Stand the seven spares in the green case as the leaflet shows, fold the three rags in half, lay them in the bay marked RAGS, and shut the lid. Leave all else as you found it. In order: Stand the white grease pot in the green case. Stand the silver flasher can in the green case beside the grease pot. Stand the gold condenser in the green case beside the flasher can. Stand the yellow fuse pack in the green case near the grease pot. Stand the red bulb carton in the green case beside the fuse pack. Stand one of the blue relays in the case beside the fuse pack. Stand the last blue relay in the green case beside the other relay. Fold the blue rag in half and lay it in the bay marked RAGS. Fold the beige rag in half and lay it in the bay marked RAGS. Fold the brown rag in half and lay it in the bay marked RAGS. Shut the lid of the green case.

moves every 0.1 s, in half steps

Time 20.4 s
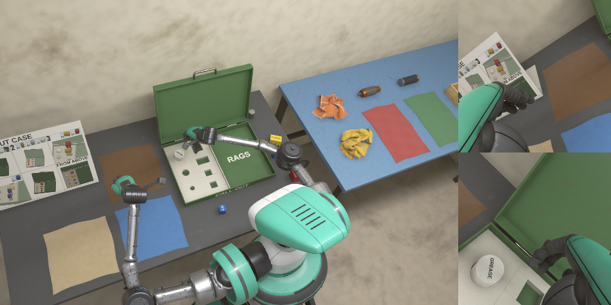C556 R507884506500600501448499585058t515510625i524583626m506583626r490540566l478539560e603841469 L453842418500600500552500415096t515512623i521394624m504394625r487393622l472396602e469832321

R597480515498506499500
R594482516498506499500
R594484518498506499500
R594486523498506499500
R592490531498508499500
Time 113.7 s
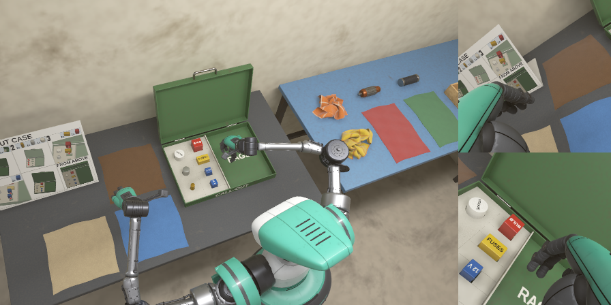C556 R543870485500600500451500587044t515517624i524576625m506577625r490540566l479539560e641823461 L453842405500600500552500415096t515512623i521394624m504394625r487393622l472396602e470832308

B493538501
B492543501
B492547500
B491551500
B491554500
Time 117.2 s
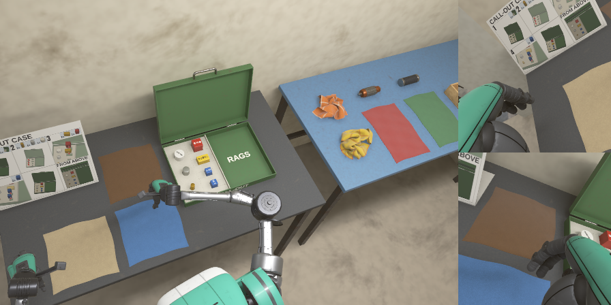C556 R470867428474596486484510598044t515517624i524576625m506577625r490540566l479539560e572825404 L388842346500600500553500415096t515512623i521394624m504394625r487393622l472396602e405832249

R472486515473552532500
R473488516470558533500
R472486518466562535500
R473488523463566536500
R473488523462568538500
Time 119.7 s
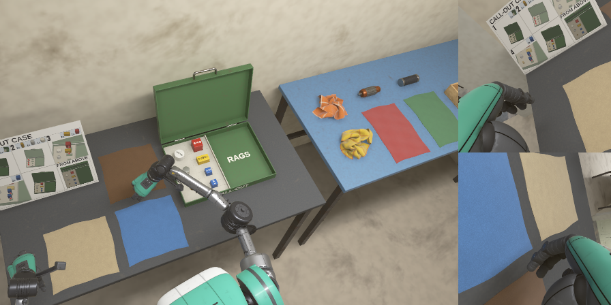C556 R459882444487592538430519431044t515517624i524576625m506577625r490540566l479539560e548847401 L388842346500600500553500415096t515512623i521394624m504394625r487393622l472396602e405832249

R497518482459546498500
R498516485464540497500e492518495
R499512487467534496500
R497512489472528496500
R496506491478524498500
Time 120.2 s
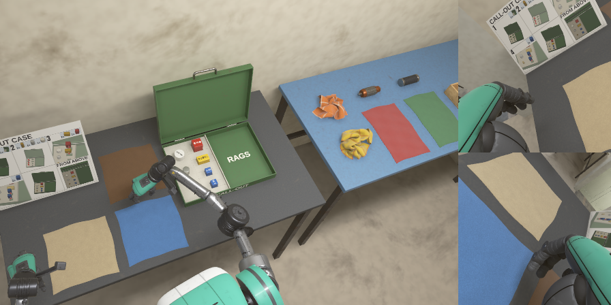C556 R459886439498600509411503455044t515517624i524576625m506577625r490540566l479539560e546850400 L388842346500600500553500415096t515512623i521394624m504394625r487393622l472396602e405832249

R498506492483518497500
R499504494489512498500
R499502497494506499500
hold
hold
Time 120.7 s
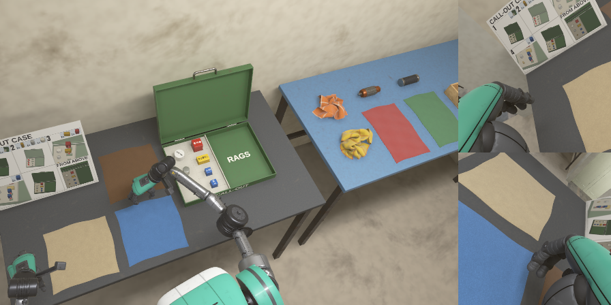C556 R458887437500600500407500464044t515517624i524576625m506577625r490540566l479539560e545850400 L388842346500600500553500415096t515512623i521394624m504394625r487393622l472396602e405832249

hold
Lr500502501
Li501500500m501500500r500525500l501510505
Li502500500m502500500r501555484l504540505
Li502500500r502558458l507562483
Lr502536447l506550456
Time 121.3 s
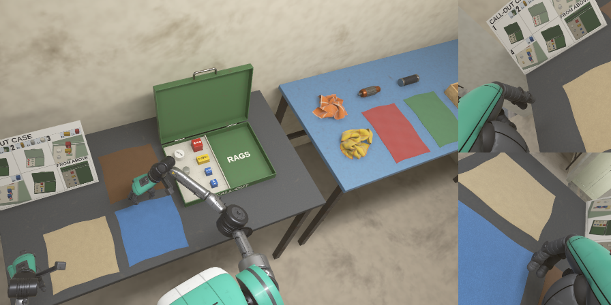C556 R458887437500600500407500463044t515517624i524576625m506577625r490540566l479539560e545850400 L388842346500600500553500415096t515512623i523395624m506394625r489456592l478452596e405832249

Ll503522457
Lr501501486l500501478
Lr500499497l500499494
L503500502500502500500t500499500i500501500m500501500r500500498l501500498
R501502498 L515506507500510500500r500500499l501500498
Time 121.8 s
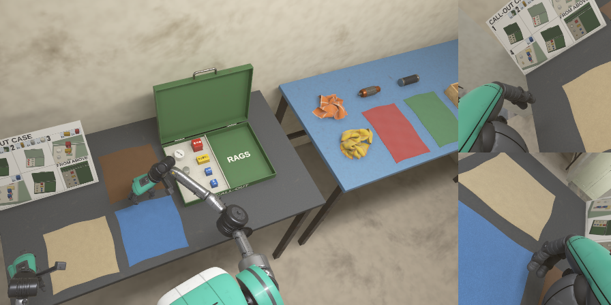C556 R458887437500600500407500463044t515517624i524576625m506577625r490540566l479539560e545850400 L388842346500600500552500415096t515512623i523395624m506394625r490460566l479462562e405832249

R501504498 L531514515500518500500t500498501i501502501m500503500l500499497
R500508500 L544522523500526500500l500500498
R500508500 L553526528500532500500t500497501i500503501m500503500l500500499
R500510500 L556528531500534500500
R500508500 L557530529500534500500t500496501i500502500m500503500
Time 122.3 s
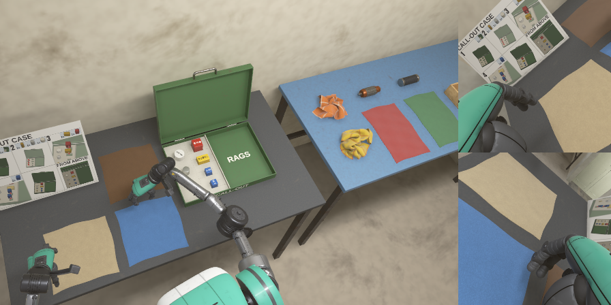C556 R458889437500600500407500463044t515517624i524576625m506577625r490540566l479539560e545851400 L400849352500600499529499404095t515508624i524399626m506398625r490460566l479461560e404833251

R500508500499502502500 L557528529502536501500t500495501m500502500
R500508500 L557528529503536499500t500489502i500504501m500505500r500499498l500499498
R502508501 L556528531501536498500t500499500i500501500m500501500r500499500l500500499
R502508501 L556530531500534500500t500493501i500505501m500505500r500500499l500500499
R500510500 L556530531500534500500t500503499i500500499m500502500r500500501l500500501
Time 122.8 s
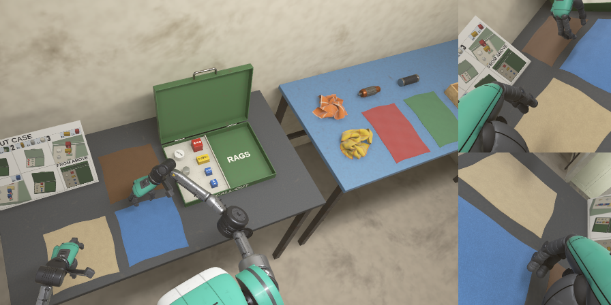C556 R458892437500600500407500464044t515517624i524576625m506577625r490540566l479539560e546852400 L415856360500600500498500400082t515500626i524403626m506403625r490459565l478461559e403835256

R501510498 L557530529500534500500t500500499i500502499m500504500
R501510498 L557528529500534500500t500501499i500502499r500500501e494504529
R500508500 L557528529500536500500t500496500i500502500m500504500r500500499l501500500
R500508500 L555528530500536500500t500484501i500508501m500510500r500500497l501500498
R500508500 L556530531501534498500t500497500i500504500m501503500r500501500l501500500
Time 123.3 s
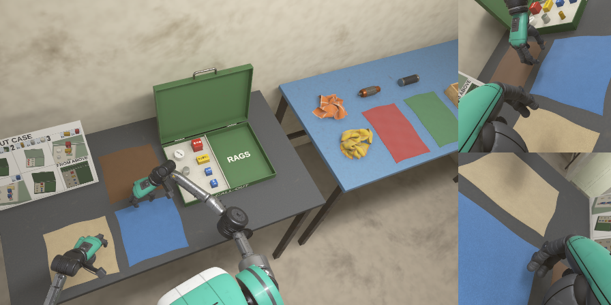C556 R458894437500600500407500464044t515517624i524576625m506577625r490540566l479539560e546854399 L429864367500600499467499406067t515492626i524409626m506412625r490459564l479461558e401837265

R500510500 L556528531501534498500t500496500i500504500m500503500r500501500l500500499
R500508500 L557528529501534498500t500491499i500507500m500506499r500499498l500500498
R501508498 L557528529502534501500t500503499i500501500m500501500r500500501l500500501
R501508498 L557530529502534501500t500496500i500504500m500504500r500499500l500500501
R500508500 L557528529500536500500t500505500i500499500m500498501r500500502l500500502
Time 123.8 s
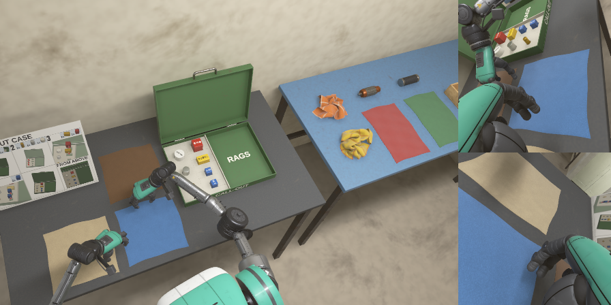C556 R458896437500600500407500464044t515517624i524576625m506577625r490540566l479539560e546855399 L442870374500600500443500418062t515491625i524414626m506415625r490460565l479461559e401842278

R500508500 L556528531500536500500t500501500i500502500m500500501
R500510500 L556530531500534500500m500499500e510510556
R500510500 L557530529500534500500t500499500i500502500m500502500e513510555
R500510500 L557528529501534498500t500497500m500503500
R501508498 L557530529501536498500t501488499i500505500m500507499r500500498l500500498
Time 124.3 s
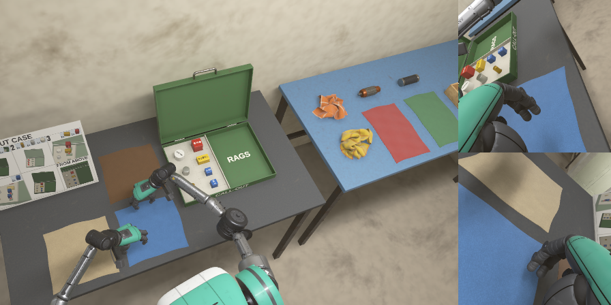C556 R458899437500600500407500464044t515517624i524576625m506577625r490540566l479539560e546855399 L458879382500600499418500442058t515490625i524416626m506417626r490460566l479461560e405845294

R501508498 L557530529502534501500t500497500i500503500m500502500r500500501l501500500
R500508500 L556530528502532501500t500496499i500503499m500504499r499500500
R500508500 L549534524500528500500t499502500i500501500m500501500r500500501l500500501
R500508500 L539540520500520500500m501500500
R500508500 L528546515500510500500t500501500i500501500m500500501
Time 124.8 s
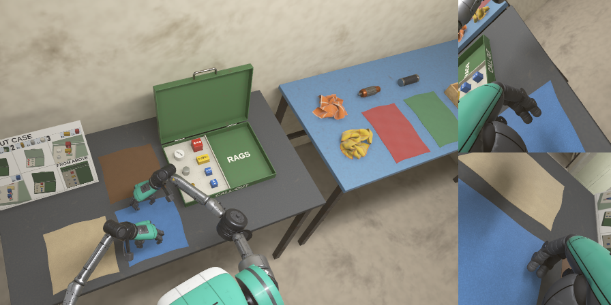C556 R459901437500600500407500464044t515517624i524576625m506577625r490540566l479539560e546856398 L470888389500600500407499464051t515486624i524420626m507420625r490460566l479461560e411850307

R500510500 L521550511t500499500i500502500m500501500
R499510497 L518554509t500495500i500502500m500502500
R499508497 L518554509t500498500i500502500m500502500e509516508
R501506498 L516548508t500496500i500502500m500503500
R502506501 L515540507t500494499i500504499m500504499r500500497l500500497
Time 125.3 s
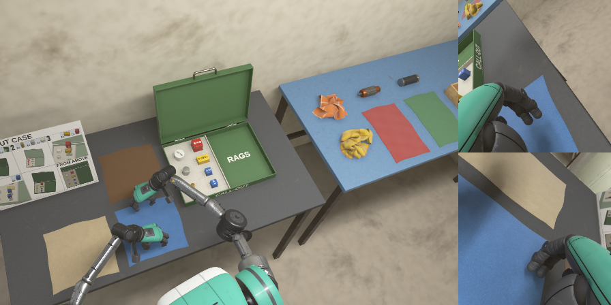C556 R458904437500600500407500464044t515517624i524576625m506577625r490540566l479539560e545857398 L475901391500600500407500464043t515482624i523423625m506424625r490460566l478461560e414855310

R500506500 L511530505t500501500i500501500m500501500r499500500l501500500
L507522504m500499500r500500501
hold
Lt500501500
hold
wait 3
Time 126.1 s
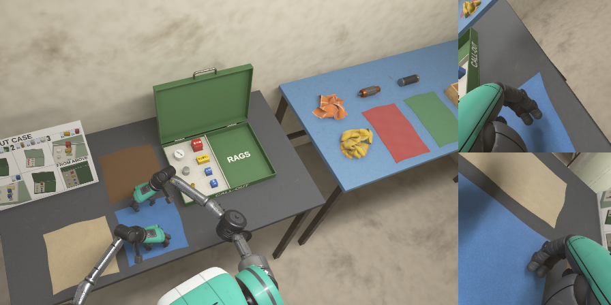C556 R458904437500600500407500464044t515517624i524576625m506577625r490540566l479539560e545858398 L476905392500600500407500464044t515483624i524424625m506424625r490460566l479461560e416858311

R502506501 L503506499
R504518500 L503516499
R504520500 L502520501
R502514501 L502514501
R500508500 L502508501
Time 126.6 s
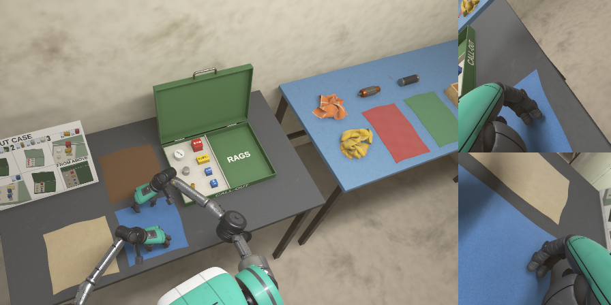C556 R459908438500600500407500464044t515517624i524576625m506577625r490540566l479539560e545859398 L477908392500600500407500464044t515483624i524424625m506424625r490460566l479461560e416859311

R500508500 L501506498
R500506500 L500506500
R500506500 L500508500
R500508500 L500508500
L500508500
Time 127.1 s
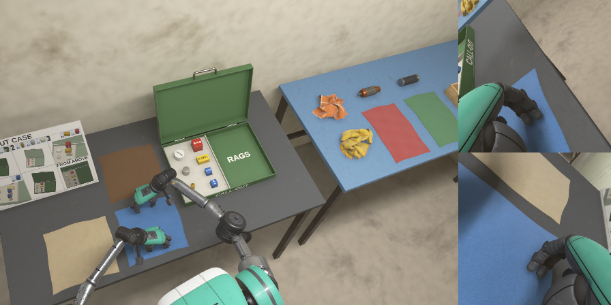C556 R459909437500600500407500464044t515517624i524576625m506576625r490540566l479539560e545859397 L477909392500600500407500464044t515483624i523424625m506424625r490460566l479461560e416860311

Li500499500
R502508501
hold
Rm500501500
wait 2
Rt500502500i500498500m500498500 Lt500498500i500501500m500502500
Rt501508499i499497500m500497499r500500499l500500499 Lt501492499i500504499m500503499r500500499l500500499
Rt501516497i499493499m500493498r500500497l500500497 L500506500t501483497i500508499m500507498r500500497l500500497
Rt502522496i499490499m500490498l501500497 L500506500500500500500t502477496i499511499m500509498
Rt502521495i499490498m500492498r500500497 Lt502480495i499510498m500508498r500500497l501500497
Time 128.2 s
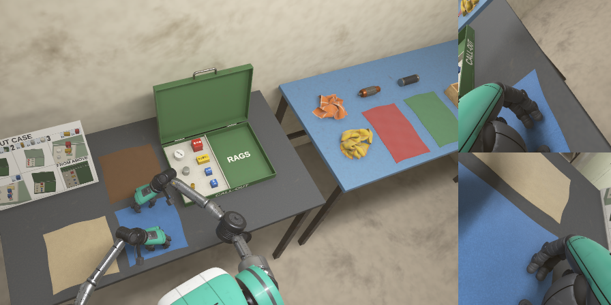C556 R459909437499600500407499464026t516530622i523573625m506570623r490540563l479539557e545859397 L477909392500600500407500464024t516469622i523428625m506431623r490460564l479461557e417860311

R502508501t501513497i499489498m500493499r500500497l501501498 L496506500t501489497i499510498m500507499r500500497l501500498
Rt499488504i501502501m500504503r500500503l500500503 Lt498513504i501497501m500496503r500500503l500500503
Rt498483505i501502502m500505503r500499503l500500502 Lt498517505i501497502m500495503r500500502
R503508502t499490503i501503501m500503502r500500504l500499503 L498506499t499512504i501498502m500497502r500500504
Rt499493502i501499501m500500501 L500508500i500500501
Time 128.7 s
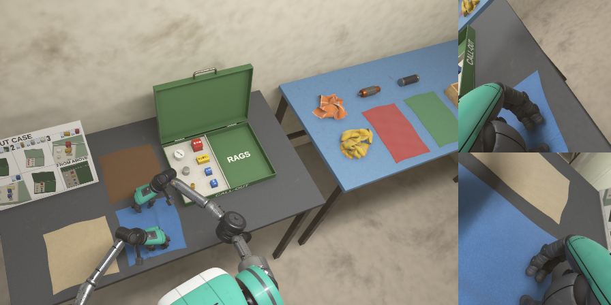C556 R459909437499600500407499464024t516530623i523569625m506568625r490540565l479539559e545859397 L477909392500600501407501464024t515471624i523433625m506432625r491460565l479461559e416860311

Rt499497501i500497500m500498500 L498510499t500501501i500501501m500502501
Rt500502500i500498500 Lt500496500i500501500m500502500r499500500
Rt501512497i499494498m500494498r500500497l500501498 L498508499t501488497i500505499m500506498r499500497l500500498
Rt501518495i499491498m500492497l501500497 Lt501484495i499508498m500508497r500500497
Rt501518494i499490497m500492497r500500497l501500497 Lt501484495i499509497m500507497r500500497l501500497
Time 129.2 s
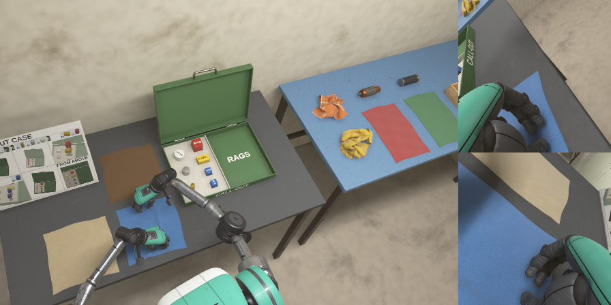C556 R458909437499600500407499464010t516539622i523566625m506562623r490540564l479539558e545859397 L477909392500600501407501464010t516461622i523435625m506438624r490460564l479461558e416860311

Rt501512495i499490497m500494498r500500497l501500497 Lt501490496i499509497m500505498r500500497
Rt500502500i499493499m500498500r500500497 Lt500499500i500506499m500501500r500500497l501499498
Rt498484507i501506502m500504504r500500504l500500504 Lt499514505i501495502m500495503r500500504l500500503
Rt499489505i501503501m500503502r500500504l500500504 Lt499507504i500499501m500499502r500499503l500500502
Rt500503499i500497499m500496499r500501501l500500501 L498508499t499510504i501498502m500499502r500499504l500501503
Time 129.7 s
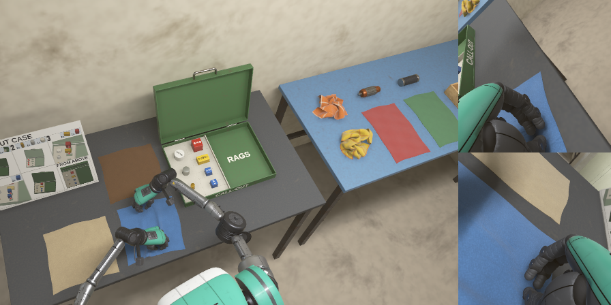C556 R459909437499600500407499464006t516540623i523563624m506560624r490540565l479539558e545859397 L477909392500600500407500464008t516462623i523439624m506439624r490460565l479461558e416860311

Rt502515494i499492498m500491497r500500497l500500497 Lt500500501i501499500r500500501
Rt502515494i499491498r500500497 Lt501491497i500503499m500505498r500500498l500500499
Rr500500497l501500498 Lt502482493i499507498m499509496l501500497
R503510502t500507497i499493498m499495498r500500497l501501498 L498508499t502481492i499508498m499509496r500500497
R501500503500500500500t498486505i501504501m500504502r500500505l500500504 L499500502500500500500t501489495r500500497l501499497
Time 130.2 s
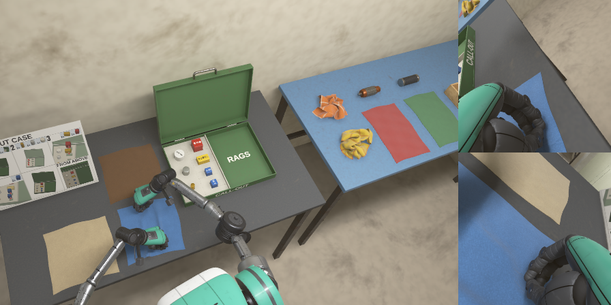C556 R458909437499600500407499464000t517550619i523560624m506553623r491540561l479539555e544859397 L477909392501600501407501464000t517450619i523441624m506446622r490460563l479461557e416860311

Rt498494503i500500501m500501501r500500504l500500504 L499500502t500493497i499507498r500500497l500500498
Rt500504499i500496499m500496499r499501501l500500501 Li499507498r500500497l500500498
R500502500t501516493i499492497m499492496r500500497l500500497 Lt501492497i499507498m500504499r500500497l500500498
Ri499492498m499492497r500500497 Li499507498l500499498
Rt501510496i499495499m500494498r500500497l501500498 Lm500504499r500499498l500499498
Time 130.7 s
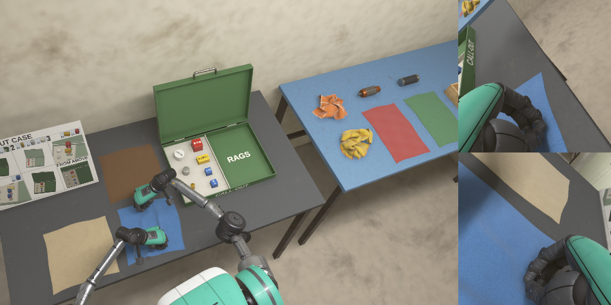C556 R458909438499600500407499464000t517549620i523558623m505552622r490540562l479539556e545859397 L477909392501600501407501464000t517450620i524443624m506447622r491460559l479460553e416860311

Rt501508496l500500498 Lt498516505i500498501m501494503r500500503l500500502
R501494498t500505498i499496499m500498499l500500499 L500494500r500500508l500501507
R501484498t499497501i500498500m500502500r500500502l500500502 L500484500t498513503i500498501
R500478500t498484503i501505501m500511502r500499503l500500502 L500478500t500510501i500493501m500493501r499499504
R500476500t498476503i501512501m500512501r500501504l500501504 L501476498t500512500i500489500m500489500r499500501
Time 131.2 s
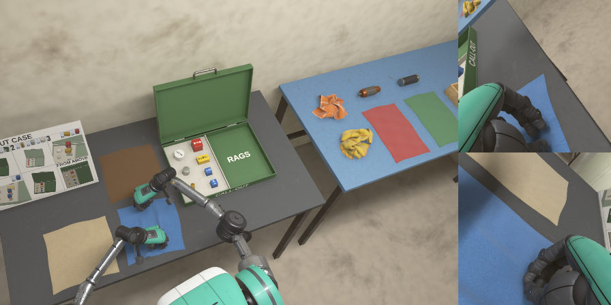C556 R458907438499600500407499464000t516544622i523558624m506555624r490540562l479539556e545858398 L477907392500600501407501464012t515466624i524439625m506440625r490460566l479461559e416859311

R500482500m500515502r500501504 L501482498
Rt500489501r500500502l500500502
Rr500500502
Rl500499501
hold
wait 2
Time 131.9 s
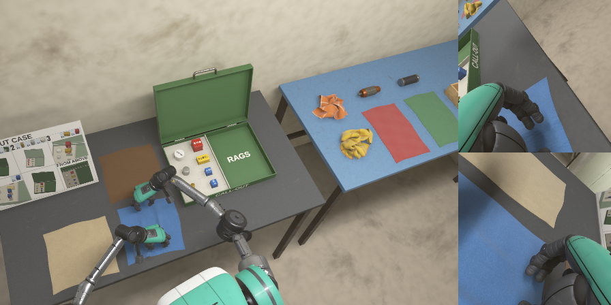C556 R458904438499600500407499464031t515524624i524569625m506569625r490541566l478539560e545858398 L477905392500600501407501464031t515476624i524430625m506430625r490460566l478461559e416858311

R498500499
hold
hold
R501498498
hold
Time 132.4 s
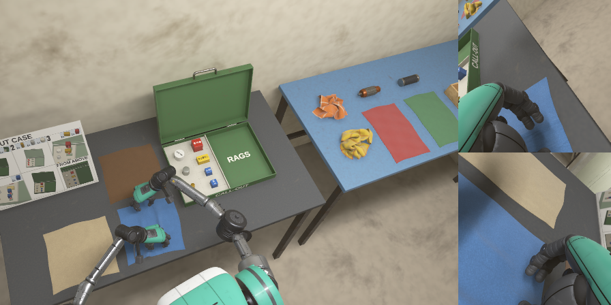C556 R458904437499600500407499464031t515524624i524569625m506569625r490541566l478539560e545858398 L477905392500600501407501464031t515476624i524430625m506430625r490460566l478461559e416858311

Lt500501500
R500500500 Lt500506501i500493502m500496501r500500502
Lt500517502i499484502m499486502r500502516l501502509
Lt500527500i498472500m499480502r498483545l500497531
Lt501528498i498474498m498470499r497451552l496469547
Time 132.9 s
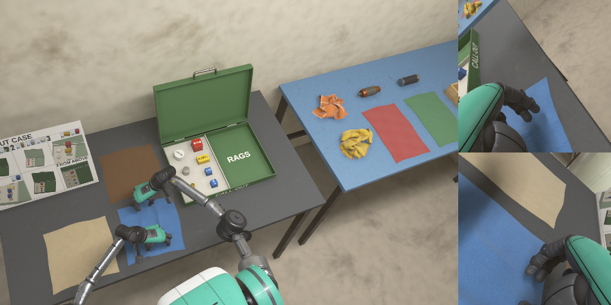C556 R458904437499600500407499464031t515524624i524569625m506569625r490541566l478539560e545858398 L477905392500600501407501464073t515498626i522406627m506413627r489454602l479462583e416858311

Lt501520497i498485497m498477498r498436534l493438532
Lt500510498i499492498r500458510l493441508
Lr501482499l497467494
Lr500491498
Ri500501500 Ll500497498
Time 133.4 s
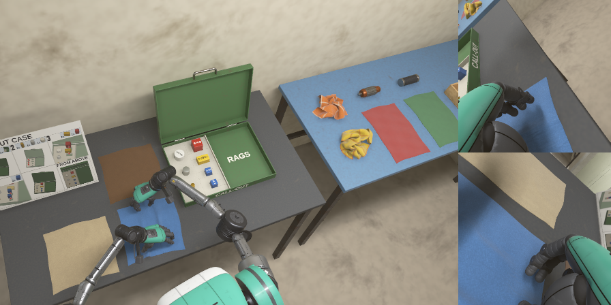C556 R458904437499600500407499464031t515524624i524569625m506569625r490541566l478539560e545858398 L477905392500600501407501464096t515512623i521394624m504394625r488396622l472397603e416858311

Rt500495502i500508502m500504501r500499502
Rt500483502i499520503m500514502r500497515l502497508
Rt500474500i498526500m499523501r497516543l501503531 Lr500499500l500501501
Rt500472497i497523497m498526500r496548552l496531546
Rt500480497i498516496m498520499r496561535l489559534 Ll500500501
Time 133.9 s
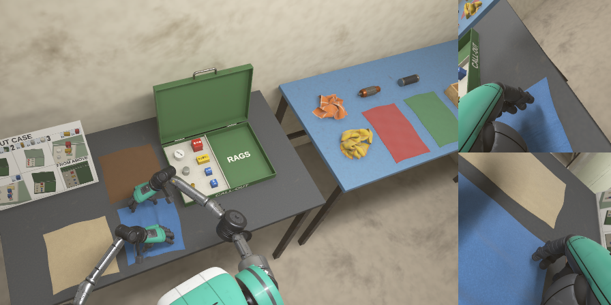C556 R458904437499600500407499464089t515494625i522600626m505597627r487570620l474554604e545858398 L477905392500600501407501464096t515512623i521394624m504394625r487393621l472397603e416858311

Rm499514498r500544510l494559509 Ll500499499
Rr501519499l500535494
Rm500503499r501511498l501513494
hold
hold
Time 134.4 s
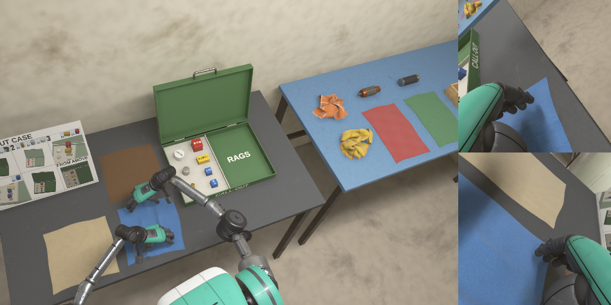C556 R458904437499600500407499464096t515488623i521605624m504606625r487606621l473601604e545858398 L477905392500600501407501464096t515513623i521394624m504394625r487393621l473399604e416858311

hold
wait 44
R504504500t500502501i500498501m500498500r500498500l499502499 L497504498t500497501i500503501m500502500r500503500l499498499
R508508498t500505501i500496501m500497500r500497500l499500500 L492508495t500495502i500505502m500503500l499500500
R513510499501500498500t500506502i500495502m501500500r500496500 L491510492499500502500t500494502m500501500r500504500
R510510499t500512503i500493502m500499501 L491510492t500489503i500506502m500501501r500503500
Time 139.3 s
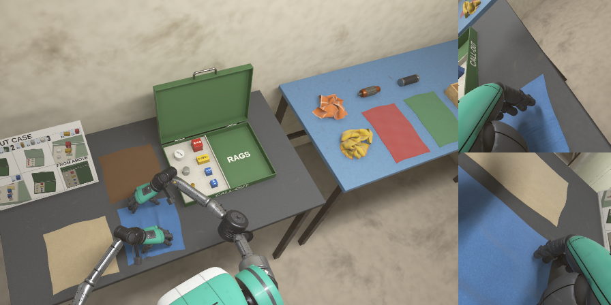C556 R460906437500600500407500464095t515493625i521601626m504605625r487603621l472599605e547859398 L476906391500600500407500464094t515507625i521399626m504396625r488397621l472401605e415859310

R507506500t500501500i500499500m500499500 Lt500498500i500499499m500501500
Rt500505501i500497500m500497500 Lt500494501i500501500m500503500l500498499
Rt500510502i500495501m500496500 Lt500488502i500504501m500505500
Rt500496499i500503500m500498500 Lt500505499i500496499m500501500
Li500494498
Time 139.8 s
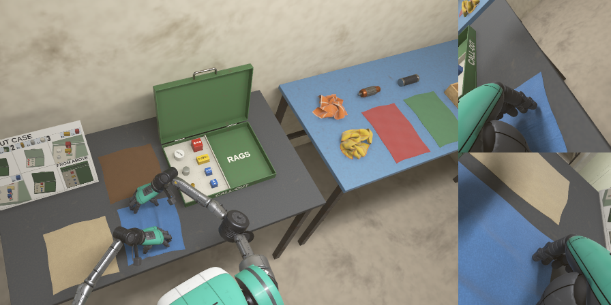C556 R460907437500600500407500464087t515498626i521599626m504601626r487602621l472599605e548859398 L475907391500600500407500464085t515501626i521402627m504400626r488398621l472400604e415859310

R500502500 L500502500
R500506500 L500506500
R500508500 L500508500
R500506500 L501508498
R500506500 L501506498
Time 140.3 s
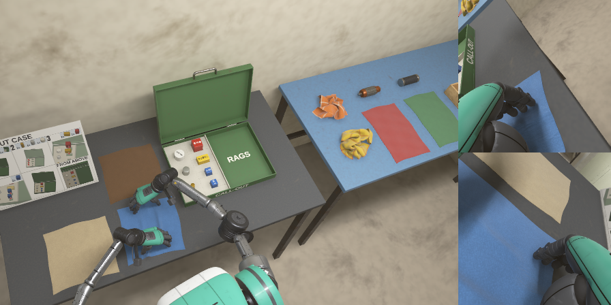C556 R460908437500600500407500464093t515493624i521600626m504601626r487602621l472599605e547860398 L475909391500600500407500464094t515508624i521399625m504399626r488398621l472400604e415860310

R501506498 L501506498
R501508498 L498506499
R501508498 L500506500
R500510500 L500508500
Rm500501500
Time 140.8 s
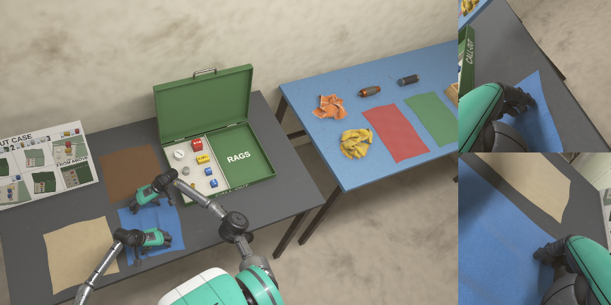C556 R460909437499600500407499464093t514492624i521600626m504600625r487602621l472599605e547860398 L475909391500600501407500464094t515508624i521399625m504399625r488398621l472400604e416860310

R502508501t501500500
Ri500501499
Lt501499500
hold
Ri500504498
Ri500505497 Lm501499500
